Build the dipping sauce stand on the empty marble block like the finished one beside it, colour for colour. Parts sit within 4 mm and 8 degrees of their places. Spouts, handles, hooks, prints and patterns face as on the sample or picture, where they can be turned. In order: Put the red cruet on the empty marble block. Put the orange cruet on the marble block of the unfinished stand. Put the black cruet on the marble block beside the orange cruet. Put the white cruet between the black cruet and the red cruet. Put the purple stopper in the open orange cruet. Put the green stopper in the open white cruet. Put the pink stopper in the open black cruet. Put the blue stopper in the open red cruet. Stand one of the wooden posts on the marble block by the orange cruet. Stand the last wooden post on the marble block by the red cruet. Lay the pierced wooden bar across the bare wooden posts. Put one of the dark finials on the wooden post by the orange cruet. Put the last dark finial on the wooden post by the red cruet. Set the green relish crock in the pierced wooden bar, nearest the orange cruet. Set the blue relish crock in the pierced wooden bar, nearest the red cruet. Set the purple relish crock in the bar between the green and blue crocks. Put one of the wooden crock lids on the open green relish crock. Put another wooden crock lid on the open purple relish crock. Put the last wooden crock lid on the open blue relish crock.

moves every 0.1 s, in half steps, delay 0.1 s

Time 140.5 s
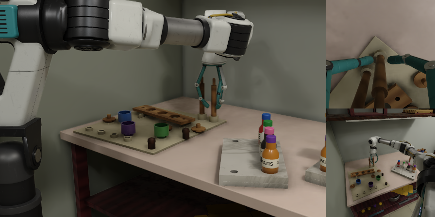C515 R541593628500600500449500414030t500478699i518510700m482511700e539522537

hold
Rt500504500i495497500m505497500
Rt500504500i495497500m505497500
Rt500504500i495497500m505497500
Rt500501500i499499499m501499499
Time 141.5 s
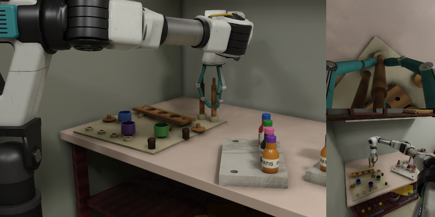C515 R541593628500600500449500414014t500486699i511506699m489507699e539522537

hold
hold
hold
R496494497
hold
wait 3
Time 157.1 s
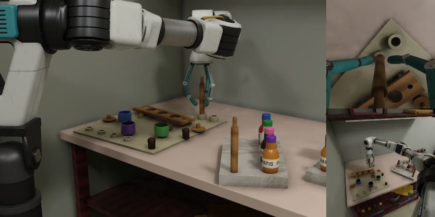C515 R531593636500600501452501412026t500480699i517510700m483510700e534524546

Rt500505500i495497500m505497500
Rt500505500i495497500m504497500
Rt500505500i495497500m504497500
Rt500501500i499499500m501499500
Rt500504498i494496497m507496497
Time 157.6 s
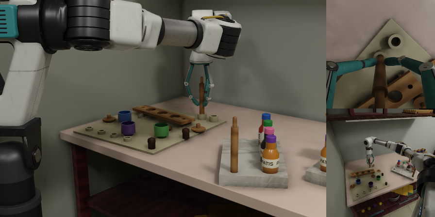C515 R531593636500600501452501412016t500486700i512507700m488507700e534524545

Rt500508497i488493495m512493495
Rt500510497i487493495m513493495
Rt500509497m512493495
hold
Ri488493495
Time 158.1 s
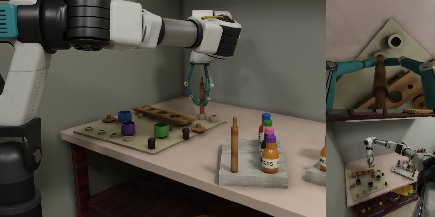C515 R531593636500600501452501412014t500486699i511506700m489507699e534524545

hold
hold
R498480498t500513495i482489492m518489492
R498460498t500518493i477486489m523486489
R498432498i476486489
R497416494
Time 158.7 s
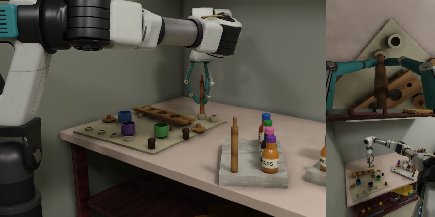C515 R531590636500600501452501412013t500487698i511506699m489507699e534523546

R500420482
R505438460
R514460425498502500500
R522474394
R527486373
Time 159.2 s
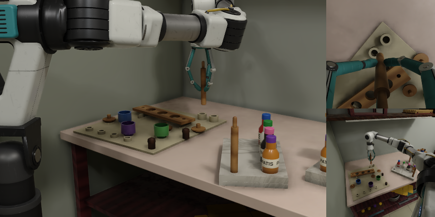C515 R533577627501600500452501412013t500487698i511506699m489507699e539518538

R529492361498502502500
R529498359498502502500
R529500359
R529502359498502500500
R527502358
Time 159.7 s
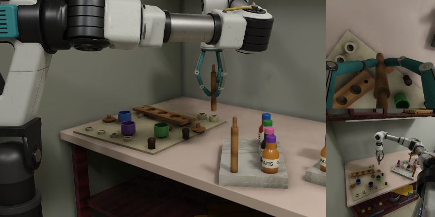C515 R540577600501600500451500413013t500487698i511506699m489507699e550516512

R527504358498504500500
R527504358
R529506359
R529508361498502502500
R525510374
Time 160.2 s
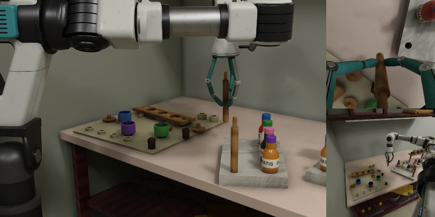C515 R545579576501600500449500414013t500487698i511506699m489507699e553510490

R520514394
R514520427
R506528456
R500522482500502500500
R499514494
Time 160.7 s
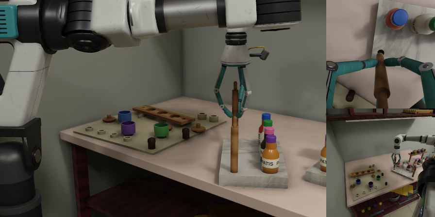C515 R549583559500600499449500414013t500487698i511506699m489507699e551500471

hold
R498498498500500500500
hold
hold
R498506500498500502500
R500514502
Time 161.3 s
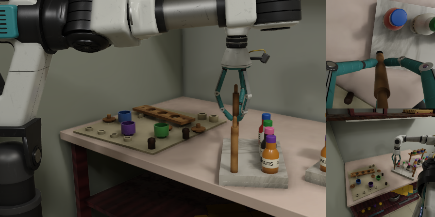C515 R549584558500600499448499414013t500487698i511506699m489507699e551500470

R500518502
R500518502498500502500
R498514500
R498512498
R498508498t500516494i476485488m523485489
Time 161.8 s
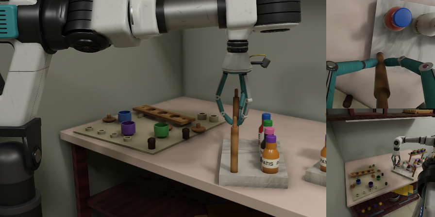C515 R549588559499600497448497415013t500487698i511506699m489507699e551501473

hold
hold
hold
R496506497
R496512497
R496518497
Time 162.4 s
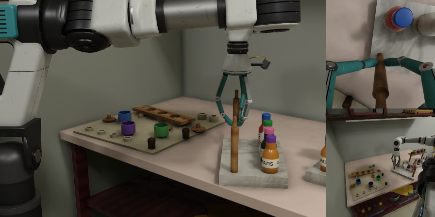C515 R549589559499600497448497415012t500487698i510506699m489506699e551501473

R498520498502500498500
R498522498
R499524496i478486489
R499526494
R501526496
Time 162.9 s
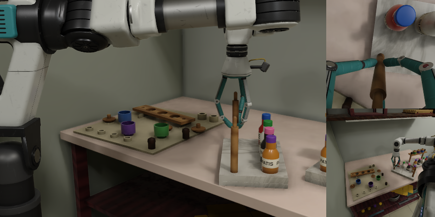C515 R549591559500600499448499415012t500486698i510506698m489506699e551501472

R501526496
R501522496
R499520496t500518494i477487490m523487490
hold
hold
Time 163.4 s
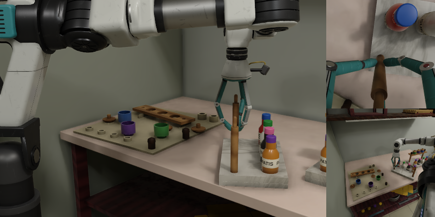C515 R549593559500600499448499415012t500487698i511506698m490506698e551501472

R499512496
R499504496
R499502496
hold
hold
R499504496500500500500
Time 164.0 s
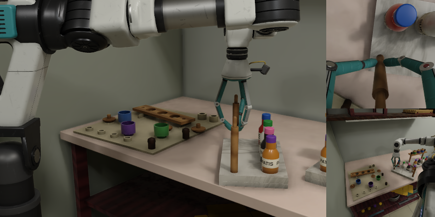C515 R549592559499600499448499415012t500487698i510506698m490506698e551501472

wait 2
Rt500513496i482490493m518490493
Rt500505499i494497498m506496498
Rt500499500i501500500m499500500
Rt500499500i501501500m499501500
Rt500498500i501501500m499501500
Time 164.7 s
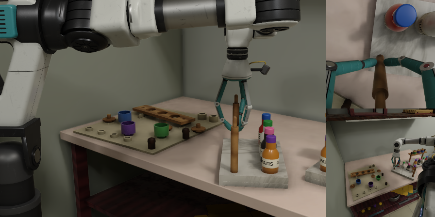C515 R549592559499600499448499415016t500485698i512507699m488507699e551501472

Rt500498500i502501500m499501500
Rt500498500i503501500m498501500
Ri502501500
Rt500499500i503502500m497502500
Rt500499500
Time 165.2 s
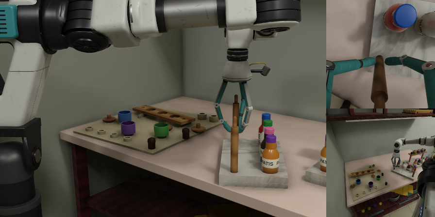C515 R549593558499600499448499415022t500482699i515508699m485509699e551501472

R498494500t500498501i503502501m498501501
R498476500m498501500
R498452500e499502492
R496416497
R496388497
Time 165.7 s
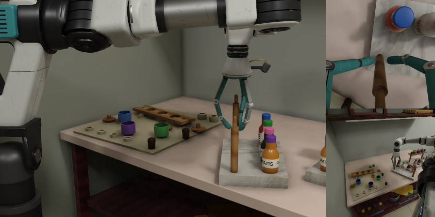C515 R550588559499600499448499415028t500480699i518510699m482511699e551501471

R496364497
R496356499
R496366501500502500500
R491388505t500499500
R481426518500504500500
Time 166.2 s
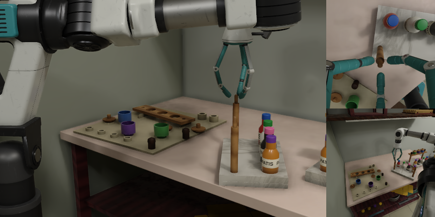C515 R549563559499600499448499415028t500480699i518510699m482511699e551500471

R469462536500506500500
R449496564498508500500
R431518590500510500500
R419534608500512500500
R412542615500512500500t500497500i503502500m497501500
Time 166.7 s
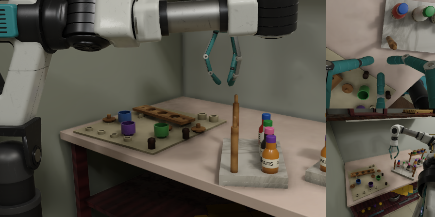C515 R542560569499600499444499417029t500479700i518510699m482511699e552504481

R409546617500512498500t500492500i508505500m492504500
R410548615502512498500t500487500i512507500m488507500
R410550615502512498500t500484500i514508500m486508500e479544622
R412552613502512500500t500483500i515509500m485509500e472542619
R412552615502512500500t500483500i515509500m485509500
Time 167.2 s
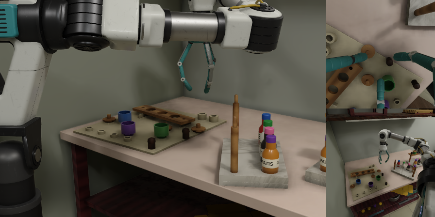C515 R523571594500600499437499423067t500460700i534520700m466520699e550517512

R414552615502512498500t500483500i516509500m485509500
R412554615502512498500t500483500i515509500m485509500
R412554613502512498500t500487500i512507500m488507500
R412554613502512500500m493504500
R414554611502512500500
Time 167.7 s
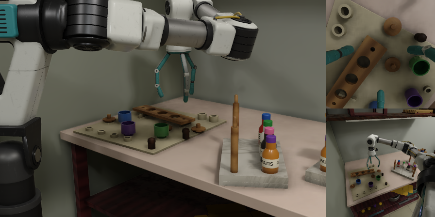C515 R507582617500600499430499428115t500436700i555532700m445532699e539525536

R417554608502512498500
R424554599502512498500
R439552575504510499500
R461548547
R479534523
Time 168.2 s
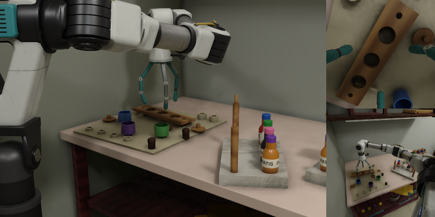C515 R493593635500600500425500433116t500436700i556532700m444532699e526530553

R491518509502502500500
hold
hold
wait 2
R497510495
R497526495
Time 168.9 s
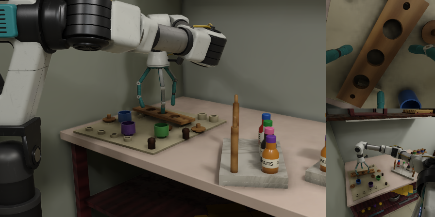C515 R492595637500600501425500434116t500436700i556532700m444532699e525531553

R497538495
R496542497
R496530497
hold
R498504498
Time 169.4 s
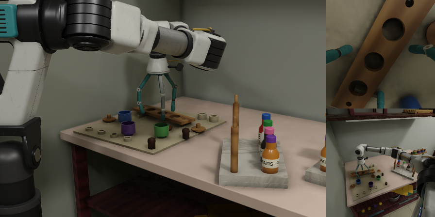C515 R492602636500600501425500434116t500436700i556532700m444532699e525534553

Rt500502500i498499500m502498500
Rt500508500i493496500m507496500
Rt500511500i490494500m510494500
Rt500512500i490494500m511494500
Rt500503500i498499500m502499500
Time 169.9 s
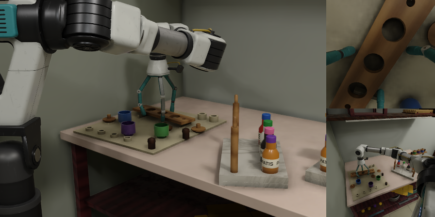C515 R492603636500600501425500434102t500443700i550529700m451528699e525534553

Rt500504500i495497500m505497500
Rt500508499i490494499m510494499
Rt500513498i485491498m516491498
Rt500512499m512492499
Rt500516499i490490499m510490499
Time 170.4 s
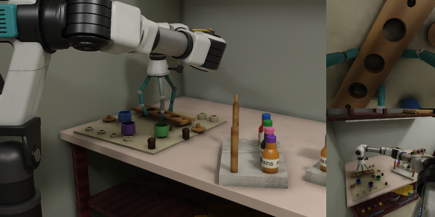C515 R492603636500600501425500434084t500449699i540525699m461525699e525534553

Rt500514499i492489499m506489499
Rt500513499i494489499m505490499
Rt500512499i496490499m503490499
Rt500512499i498490499m502491499
Rm501491500
R496494497500502498500m502491499
R496476497t500514499i496489499m503490499
R498456498500504498500t500515499i496488499m504489499
R501440492500508500500
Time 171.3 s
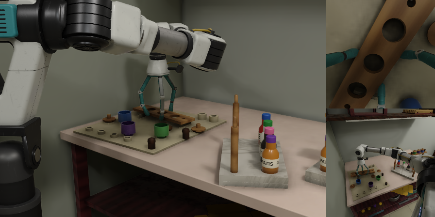C515 R492602636500600501424501435081t500448699i538524699m463524699e525534553

R507436481500512500500
R518436454500516500500i496488499m503489499
R533438424500520500500
R544436397500524500500
R551438380500526500500t500516499m503488499
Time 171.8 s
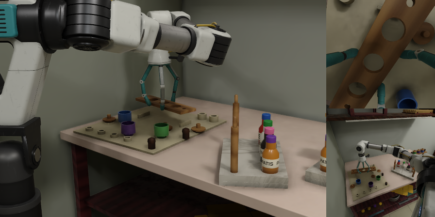C515 R495590629501600501419501442081t500448699i538523699m463523699e532529546

R554440372500528500500i495488499
R556444368498528500500t500517499m504488499
R556444368498528502500i495487499m504488499
R556446366498528502500m505488499
R556446366498528502500
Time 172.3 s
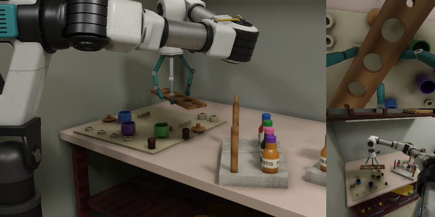C515 R507579605501600501409501458081t500447699i538523699m463522699e546523523

R556448366498528500500
R556448366498528500500
R556450366498528500500
R556450366498528502500
R556450366498528502500
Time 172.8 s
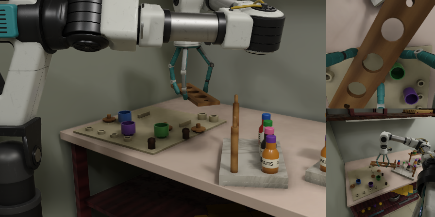C515 R517570582501600501403501475081t500447699i538523699m463522699e552514501

R556450366500530500500
R556452366500530500500e474416333
R558454367500530500500e460420331
R559456365500528502500e447432337
R559462365498528502500
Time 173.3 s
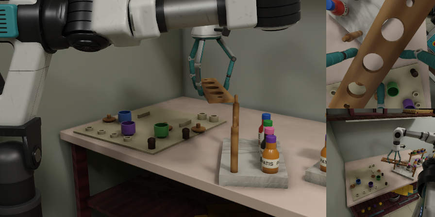C515 R531561553500600501400500496081t500447699i538523699m463522699e548495463

R556468368498526500500
R543488395498524500500
R528508425498520500500
R514530459500514500500
R506540483500510500500
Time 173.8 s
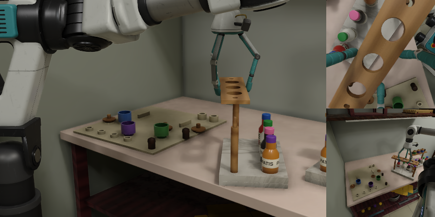C515 R540558532500600501401500512081t500447699i538523699m463522699e538488442

R501534494500506500500
hold
R498506500
hold
hold
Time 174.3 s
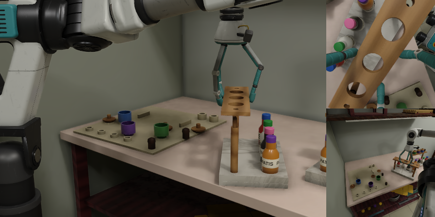C515 R541563530500600501401500516081t500447699i538523699m463522699e537487441

hold
hold
R498498502
R497498504
hold
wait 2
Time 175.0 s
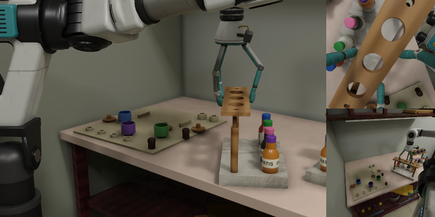C515 R541564531500600501401500516081t500447699i538523699m463522699e537487441

hold
R496500501500500498500
R494504501
R494508501
R496510499
R496510499
R498510500
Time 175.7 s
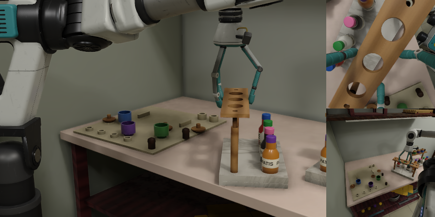C515 R541565531501600501401500516081t500447699i538523699m463522699e538488442

R498510500
R498512500
R496514499
R496516499e502508500
R496516499e502510498
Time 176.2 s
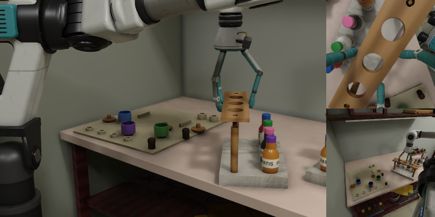C515 R541568531501600501401500516081t500447699i538523699m463522699e538488442

R498516500
R498516500
R498514500
R498510500
hold
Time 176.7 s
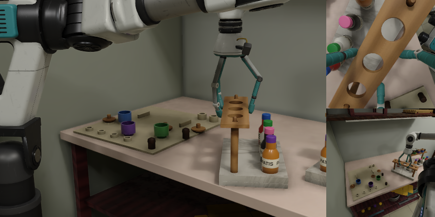C515 R541572531501600501401500516081t500447699i538523699m463522699e538489442

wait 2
Rt500509499i497494499m502494499
Rt500501500i500500501m501500500
Rt500499500i501500500m499500500
Rt500499500i502501500m498501500
Rt500498500i502500500
Rt500498500i503501500m497501500
Rt500492500i512505500m489506500
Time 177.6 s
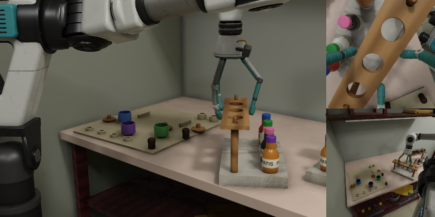C515 R541572531501600501401500516087t500444699i540524700m461524699e538489442

Rt500488500i515508500m484508500
Rt500491500i513507500m486507500
Rt500497500
Rt500502500
hold
R496488499t500502500
R496472499
